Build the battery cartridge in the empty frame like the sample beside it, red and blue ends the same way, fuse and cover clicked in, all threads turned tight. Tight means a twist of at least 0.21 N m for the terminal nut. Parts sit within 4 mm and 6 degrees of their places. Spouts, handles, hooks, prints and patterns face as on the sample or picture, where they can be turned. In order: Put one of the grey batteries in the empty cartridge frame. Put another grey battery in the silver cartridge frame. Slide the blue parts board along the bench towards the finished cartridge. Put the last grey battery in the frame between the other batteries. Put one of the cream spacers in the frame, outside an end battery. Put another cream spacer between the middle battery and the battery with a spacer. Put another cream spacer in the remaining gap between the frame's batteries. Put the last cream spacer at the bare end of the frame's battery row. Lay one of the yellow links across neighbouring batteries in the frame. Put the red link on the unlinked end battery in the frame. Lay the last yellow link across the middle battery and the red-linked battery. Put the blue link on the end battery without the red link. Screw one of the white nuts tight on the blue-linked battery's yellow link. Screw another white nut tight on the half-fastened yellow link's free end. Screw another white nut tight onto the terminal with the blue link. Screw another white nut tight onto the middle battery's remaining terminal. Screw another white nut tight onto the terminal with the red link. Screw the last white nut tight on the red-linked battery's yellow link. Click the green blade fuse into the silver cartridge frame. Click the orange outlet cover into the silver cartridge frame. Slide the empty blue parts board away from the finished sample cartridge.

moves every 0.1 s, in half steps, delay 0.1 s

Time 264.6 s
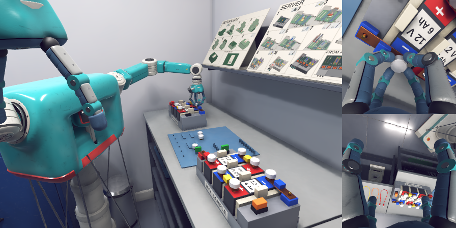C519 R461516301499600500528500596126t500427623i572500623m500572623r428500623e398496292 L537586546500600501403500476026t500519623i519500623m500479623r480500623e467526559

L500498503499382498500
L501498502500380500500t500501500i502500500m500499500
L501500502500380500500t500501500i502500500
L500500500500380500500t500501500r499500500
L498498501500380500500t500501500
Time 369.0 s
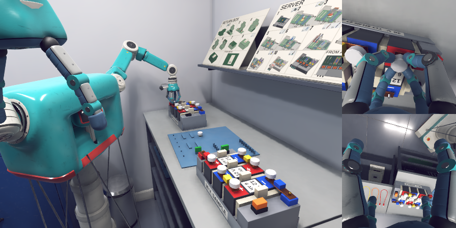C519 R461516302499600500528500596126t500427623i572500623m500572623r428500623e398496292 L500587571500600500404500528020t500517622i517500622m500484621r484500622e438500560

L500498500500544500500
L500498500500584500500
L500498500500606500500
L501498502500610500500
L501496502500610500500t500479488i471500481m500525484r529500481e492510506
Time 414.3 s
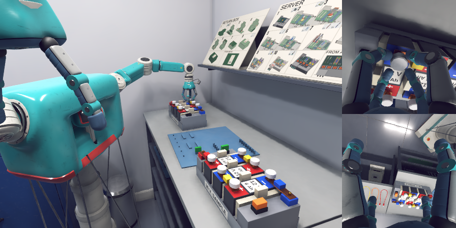C519 R461516301499600500528500596126t500427623i572500623m500572623r428500623e398496292 L528587579500600500597500475033t500523623i523500623m500477623r477500623e458525563

hold
L497498500m500504500r505500500
Lt500500499i500500499m500505500r505500500
Lt500500499i500500499r505500500
Lm500505500r505500500
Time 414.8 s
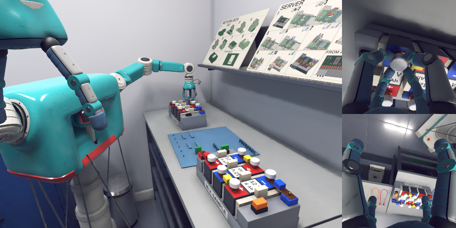C519 R461516301499600500528500596126t500427623i572500623m500572623r428500623e398496292 L528587579500600500597500474025t500521624i521500623m500482623r482500623e458525563

Lm500505500r505500500
Lm500505500r501500500
Lt500493497i491500497m500508496r508500496
Lt500482491i477500488m500521486r523500486
Lt500474484i466500477m500532474r533500474
Lt500473482i465500474m500534472r535500471
L500496500500520500500t500478487i472500482m500527481r528500480
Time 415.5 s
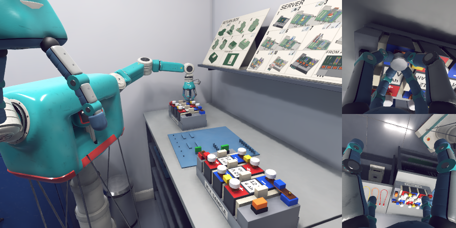C519 R461516301499600500528500596126t500427623i572500623m500572623r428500623e398496292 L528587579500600500597500474019t500519623i519500622m500486622r487500622e458525563

L498496501500558500500t500481490i475500485m500524484r524500484
L500496500500588500500
L500496500500596500500
L502496499498596501500t500480488i473500483m500526482r526500482
L500496497498598501500t500477487i470500480m500529479r529500479
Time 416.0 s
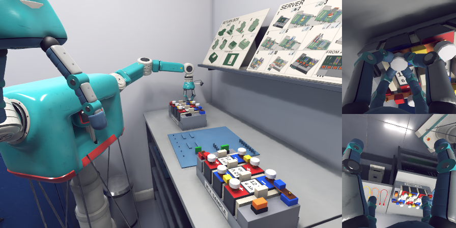C519 R461516302499600500528500596126t500427623i572500623m500572623r428500623e398496292 L528587580500600501563501422019t500519623i520500622m500486622r487500622e458525564

L500496497499598498500t500475484i467501477m500531475r532500475
L501496494499598498500t500474483i465501475m500533473r533501473
L499496493498598501500
L499496493498598501500t500474484
L498496491498598501500
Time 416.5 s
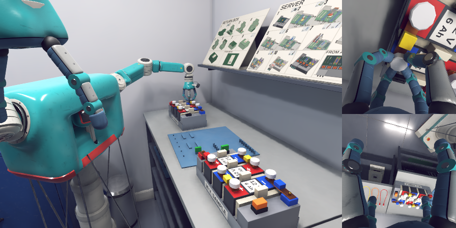C519 R461516302499600500528500596126t500427623i572500623m500572623r428500623e398496292 L528587580500600501479501402019t500519622i519500622m500486622r487500622e458525564

L497496490498598501500
L497496490498598501500
L494496489498598501500
L494496489498578501500
L492496491498540501500
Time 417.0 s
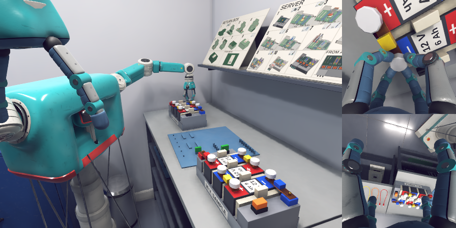C519 R462516302499600500528500596126t500427623i572500623m500572623r428500623e398496292 L529587581501600501412501453019t500518622i519500622m500486622r487500622e458526564

hold
hold
L496494498500500500500
hold
hold
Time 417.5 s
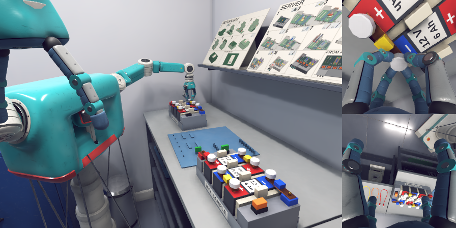C519 R462516302499600500528500596126t500427623i572500623m500572623r428500623e398496292 L529587581501600501407501463019t500519622i519500622m500486622r487500622e458526564

hold
L497496500500500500500
hold
hold
hold
L497496500500500500500
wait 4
L493496495500498500500t500485493i479501489m501520488r520501488
L490496490500498503500t500499499i498500499m500502499r502500499
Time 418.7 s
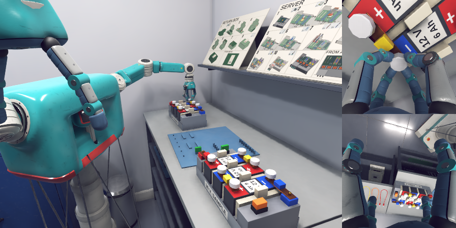C519 R461516302499600500528500596126t500427623i572500623m500572623r428500623e398496292 L529587581501600500407501464019t500519622i519500622m500486622r487500622e459527564

L490496490500498503500t500501500i501500500m500499500r499500500
L491496492498490501500t500503500i502500500m500499500r498500500
L494498492498452501500t500504500i503500500m500500499r499500499
L496498495498412501500t500502500
L499500498500392500500i501500500r500500499
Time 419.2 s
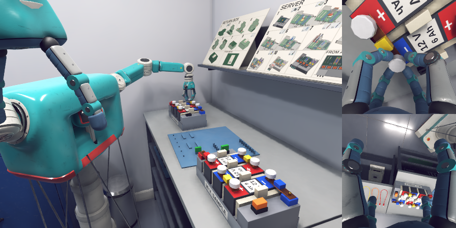C519 R461516301499600500528500596126t500427623i572500623m500572623r428500623e398496292 L528587580500600500413500450028t500521622i521500622m500479624r483500623e458526564

L497498500500386500500t500499500m500504498
L497498500500386500500i499500500m500504498
L497498500500386500500m500505498
L499498498500388500500
L504498499500386497500i497500499m500504498
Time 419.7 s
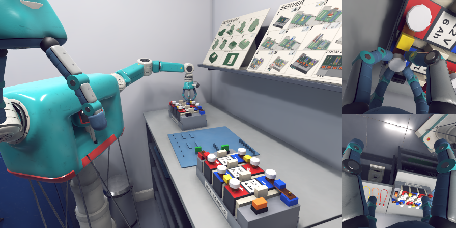C519 R461516301499600500528500596126t500427623i572500623m500572623r428500623e398496292 L527587579499600500497500400026t500521622i524500623m500481622r483500622e458526564

L513498503502384496500i492500498m500501499
L519498505502382496500i486500497m500499500
L512504506500384500500m500497501r499500500
L500498500500392500500t500501500i497500499m500495501r497500500
L496494498502432499500i500500501m500496501
